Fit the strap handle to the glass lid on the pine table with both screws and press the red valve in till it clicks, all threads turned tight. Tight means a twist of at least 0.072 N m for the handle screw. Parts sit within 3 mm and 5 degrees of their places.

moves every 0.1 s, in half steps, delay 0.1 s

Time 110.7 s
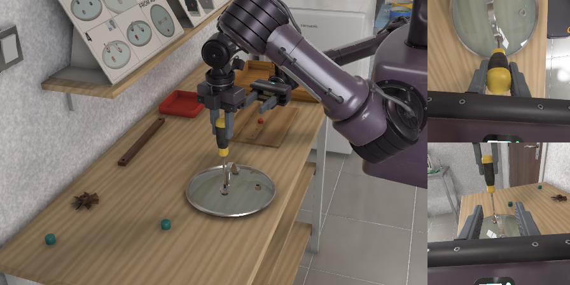C530 R519665572444506417417500556046e636634625 L499662532500600500573500432028e515569460

L502504496500556500500
L502504496501556501500e501500504
L502504496501554501500
L502504496500534500500
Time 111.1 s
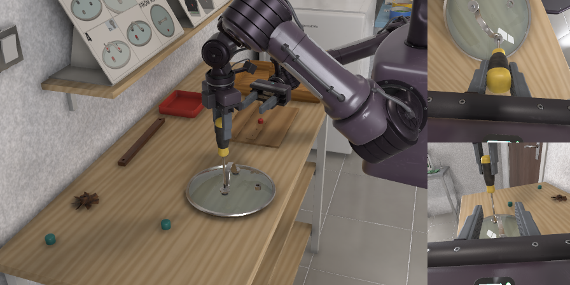C530 R519665572444506417417500556046e636634625 L499662531500600500545500411028e516568460

L500504497
hold
hold
L502504496501504501500
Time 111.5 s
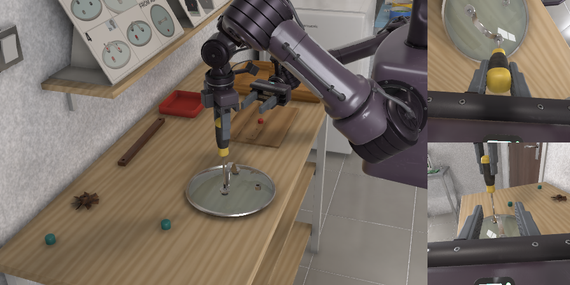C530 R519665573444506417417500556046e636634625 L499662532500600500536500407028e517568460

L502504496501502501500
L500502497500490500500
L500500497500480500500
L500492497500486500500
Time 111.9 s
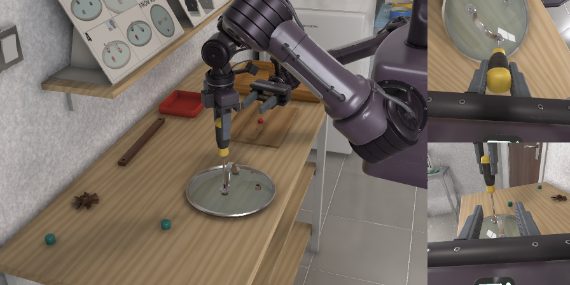C530 R519665572444506417417500556046e636634625 L499662531500600500541500409028e516568460

L502482496500488500500
L502464496500452500500
L503452500500412500500
L506442516499396501500
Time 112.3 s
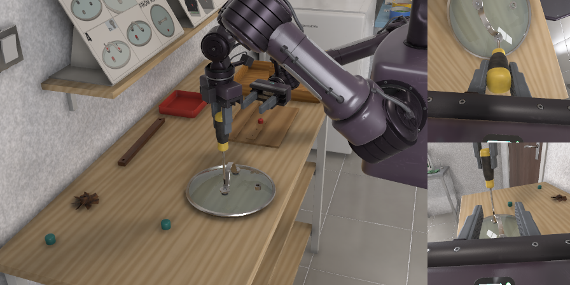C530 R519664572444506417417500556046e636634625 L499655532500600500573500431028e516568458

L513442535499392501500e515488538
L523464560500392500500e523486560
L528488578500392500500e520498579
L527506581500392500500e518510581
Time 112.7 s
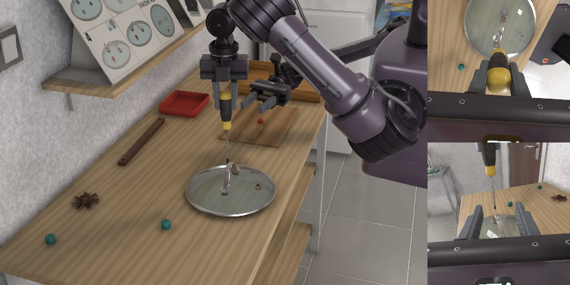C530 R519664572444506417417500556046e636634625 L503647544500600500600500507028e520567470

R499498496 L524516570501392499500e511520574
R490498480 L515526543501392499500e491532546
R478498461 L506530513500398500500e475538523
R464498443 L501520499500436500500e481526509
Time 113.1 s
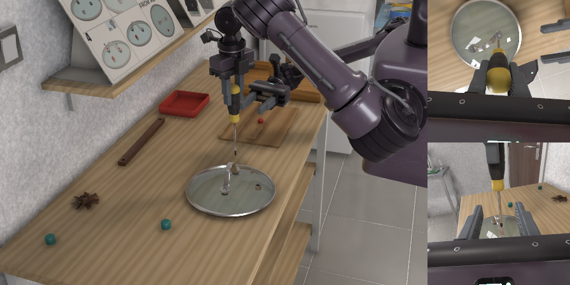C530 R518665570444505417417500556046e635634625 L507652555500600500571500571028e520570480

R458498436
R464498443
R472498455 L503498497501500501500
R480498467
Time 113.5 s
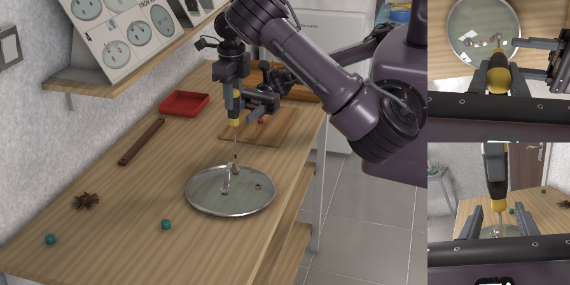C530 R508664557444505417417500556046e624639624 L507654555500600500556500583028e518573480

R486500475500502500460 L502498496
R494500484500500500460
R500500494500500500460
R501498499
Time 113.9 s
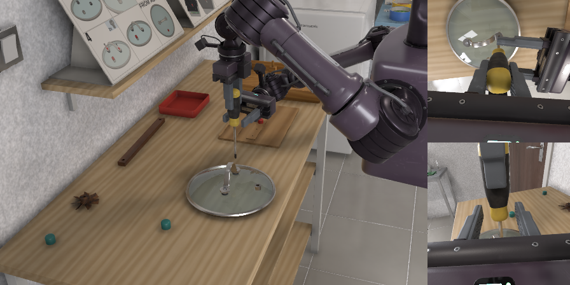C530 R506665554444505417417500556046e622641623 L507654555500600500556500583028e518573480

R501498499500500500460
R500498497501500499469
hold
hold
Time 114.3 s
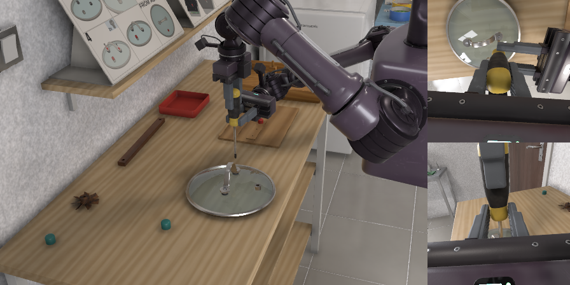C530 R506664554444506418417500556026e622640624 L507654555500600500556500583028e518573480

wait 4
L503498497
hold
hold
L503498497500500500532
R502500496500500500500
hold
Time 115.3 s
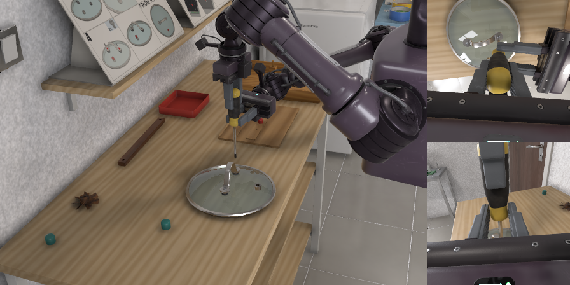C530 R506664554444506417417500556026e622640624 L507654555499600500556501583028e518573481

hold
hold
R500498497
L500500497
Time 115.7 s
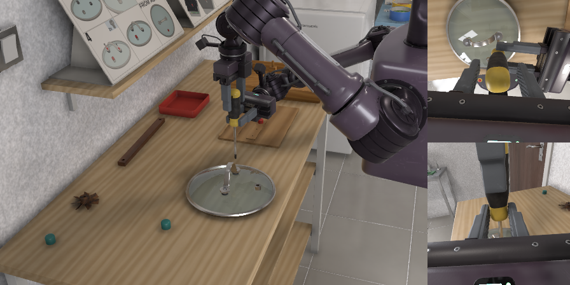C530 R506665554444506418417500556026e622640623 L507654555499600500556500583060e518573480

hold
L502486496e511492503
L502460496e530472503
L499434493e535464500
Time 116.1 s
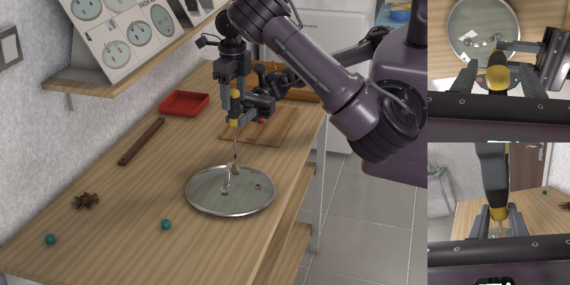C530 R506665554444506417417500556026e622641623 L507651555500600500556500583060e519572480

L498414486e545456496
R501500507504500499500 L486428464e536458478
R503502524513498494500 L471464432e505476449
R501504543522498488500 L457496409e482492430
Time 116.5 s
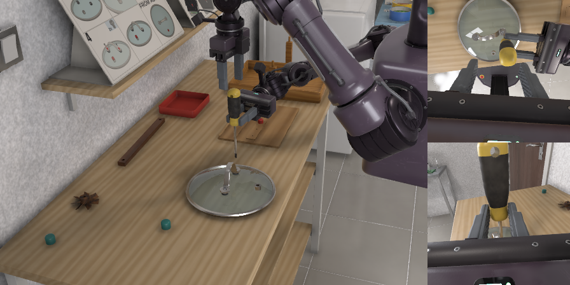C530 R507665556444508417417500556026e622640624 L505636550499600500556500583060e527563477

R500508557528496486500 L454508402e478498425
R504506564532494484500 L456510405e481502428
R507506570533496483500 L459510408e486504431
R507506573533496483500 L460510406e492506434
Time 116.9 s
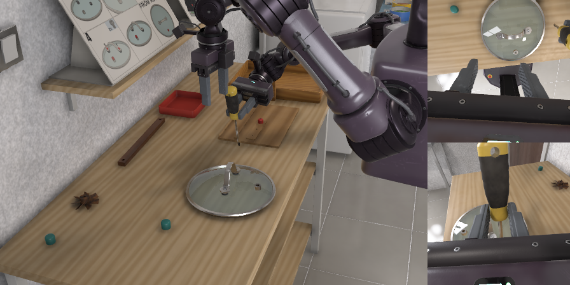C530 R507667571449535421415497553026e621629626 L493638527500600500556500583060e523562455

R508506571533494483500 L459508405e494508437
R507506570533494483500 L456510405e497510440
R504506570532496482500e459446497 L456510405e498510445
R505506571533496480500 L458510406
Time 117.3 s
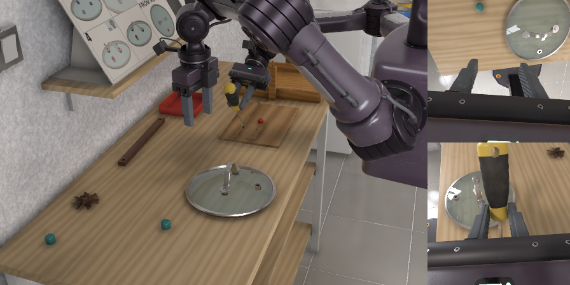C530 R508669588458559431413496549026e615618626 L484640506500600500556500583060e522564440

R507506573535496482500 L459510408
R509506573533496483500 L464508419500500500500
R509506573533494483500 L474506439
R508504574535494482500 L485502462
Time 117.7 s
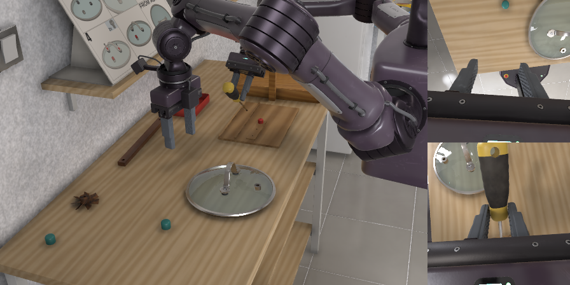C530 R510670604470580448411495545026e606608623 L476643489500600501556499583060e523567429

R506504575535496482500 L495500483
R506508575533496483500e438454465
R508510577533494483500e438454459
R508510577533494483500e435466456
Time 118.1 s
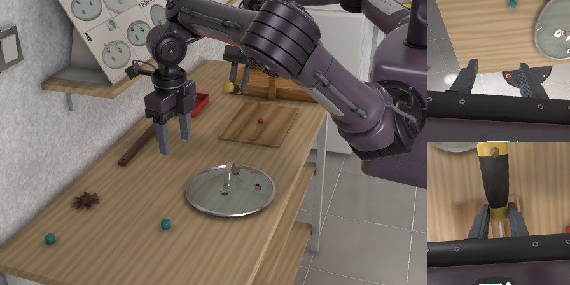C530 R511672619481592465409497541026e597600618 L475643487500600500556500583060e523568428

R509516575535496482500
R508530574535496485500
R507546573535494485500
R506568560528496486500
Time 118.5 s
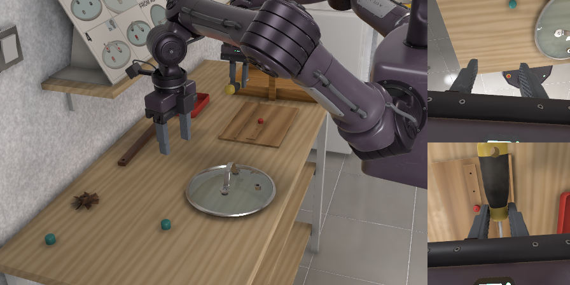C530 R513676636494599489407498538026e586596611 L475643487500600500556500583060e523567428

R504590534516498491500
R504604516509498498500
R504602504
R504584499e485564495
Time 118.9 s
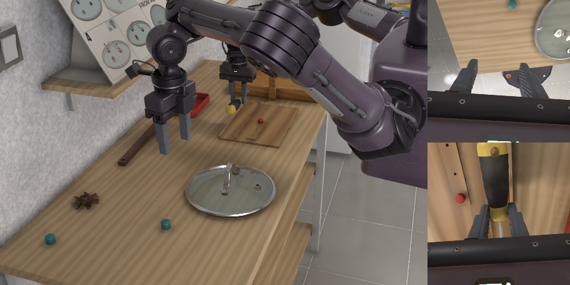C530 R513699644500600500407500536026e578608608 L475643487500600500556500583060e523567428

R503560497e485558492
R504538496
R504520496
R503506497
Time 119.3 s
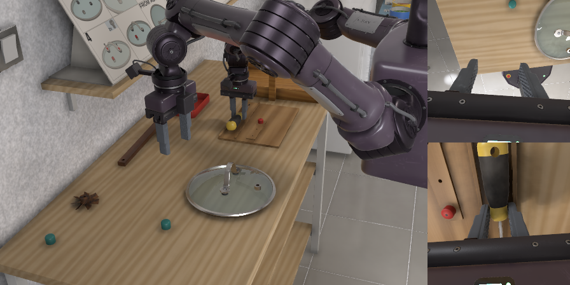C530 R513708644499600500407499536026e577616609 L475643487500600500556500583060e523567428

hold
hold
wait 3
R507496499 L503498500
hold
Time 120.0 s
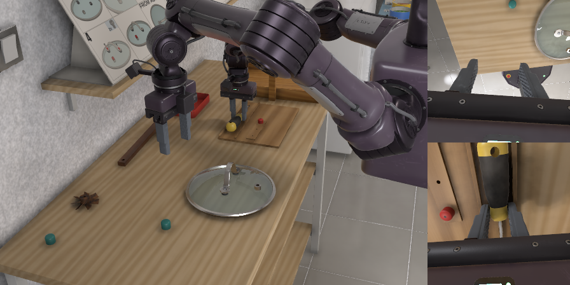C530 R513709644500600500407499536026e577616609 L475643487500600500556500583060e523567428

L503498500
hold
hold
R504498496500500500518
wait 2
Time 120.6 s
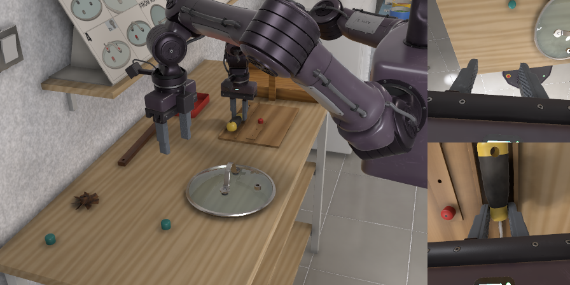C530 R513708644500600500407500536031e577616609 L475643487500600500556500583060e523567428

hold
R504496499
R504480499
R506460497
